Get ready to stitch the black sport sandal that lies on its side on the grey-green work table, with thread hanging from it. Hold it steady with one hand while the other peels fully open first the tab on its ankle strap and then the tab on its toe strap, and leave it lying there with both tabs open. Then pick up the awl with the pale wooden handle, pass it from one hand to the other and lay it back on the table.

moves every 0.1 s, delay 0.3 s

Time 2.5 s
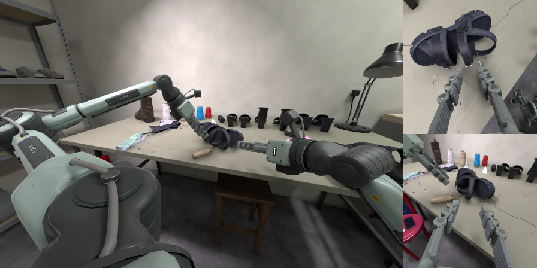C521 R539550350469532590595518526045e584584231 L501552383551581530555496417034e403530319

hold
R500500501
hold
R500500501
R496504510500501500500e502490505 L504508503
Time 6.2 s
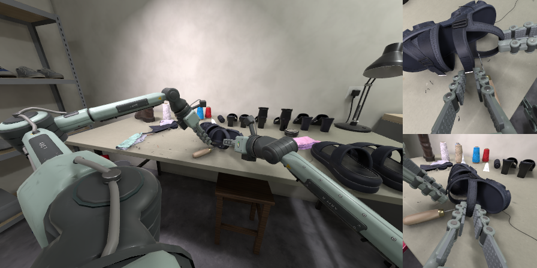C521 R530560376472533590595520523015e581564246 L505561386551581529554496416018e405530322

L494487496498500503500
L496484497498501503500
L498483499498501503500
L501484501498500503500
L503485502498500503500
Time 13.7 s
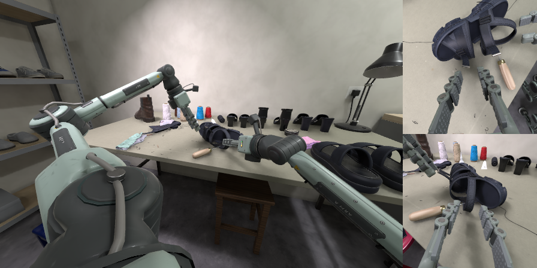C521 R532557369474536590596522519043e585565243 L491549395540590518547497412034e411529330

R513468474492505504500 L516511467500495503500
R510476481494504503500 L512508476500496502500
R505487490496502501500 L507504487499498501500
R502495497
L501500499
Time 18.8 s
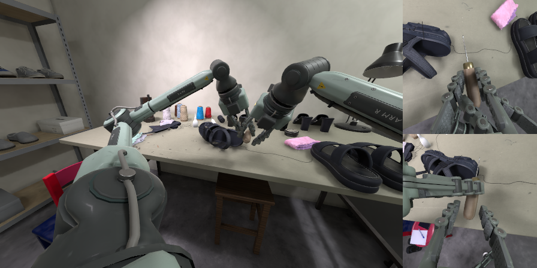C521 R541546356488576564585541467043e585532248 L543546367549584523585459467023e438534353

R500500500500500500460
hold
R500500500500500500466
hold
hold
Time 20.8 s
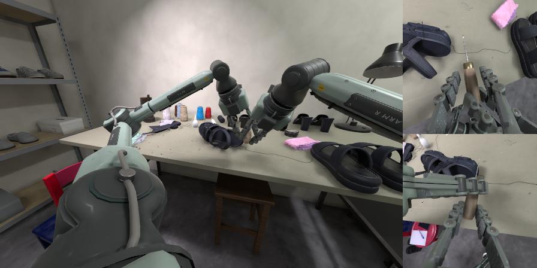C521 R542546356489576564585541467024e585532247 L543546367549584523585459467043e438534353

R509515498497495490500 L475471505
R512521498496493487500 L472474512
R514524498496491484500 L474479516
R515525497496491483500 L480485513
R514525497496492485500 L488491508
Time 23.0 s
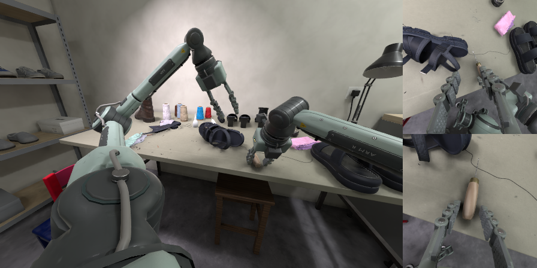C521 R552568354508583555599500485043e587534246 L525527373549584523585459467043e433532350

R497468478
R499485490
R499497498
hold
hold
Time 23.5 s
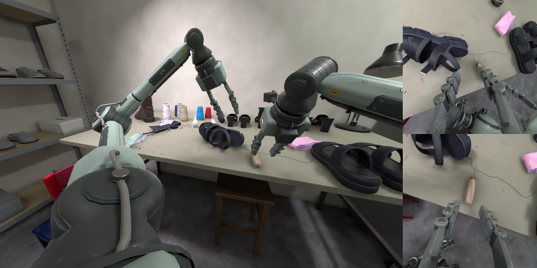C521 R550550342508582556599500485043e592525241 L525527373549584522585459467043e433532350

hold
hold
hold
hold
hold
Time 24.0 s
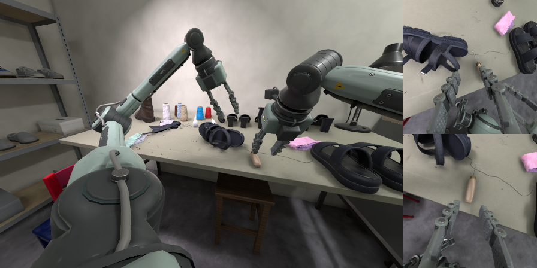C521 R550549341508583555599500485043e591524241 L525527373549584523585459467043e433532350

hold
hold
hold
hold
hold
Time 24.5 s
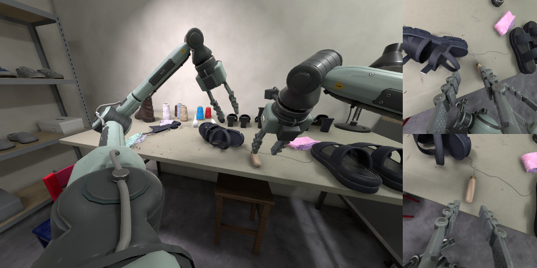C521 R550549341508583555599500485043e591524241 L525527373549584523585459467043e433532350

done
